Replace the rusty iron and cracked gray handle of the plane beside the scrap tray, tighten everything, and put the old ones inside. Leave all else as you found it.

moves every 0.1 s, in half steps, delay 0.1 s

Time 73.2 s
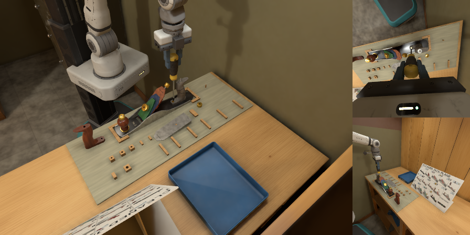C549 R497622416500600501587500549031e430545477

R498508504
R500504500
R502502498
R504502496
R503502494
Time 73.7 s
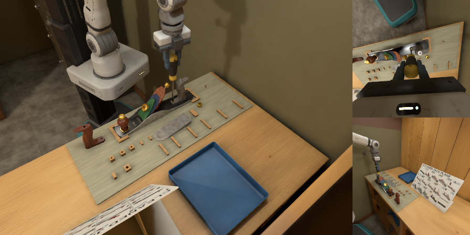C549 R496624418500600501587500549031e429545477

R503502494
R503502492
R505502491
hold
R500502500496492498500
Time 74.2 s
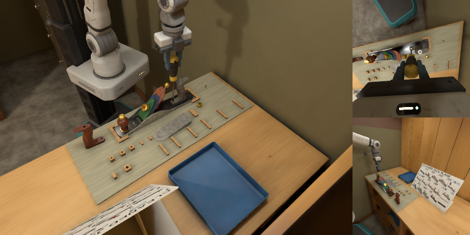C549 R497624416499600502587500549031e431545476

R497504506496486498500
R497504506496488498500
hold
hold
hold
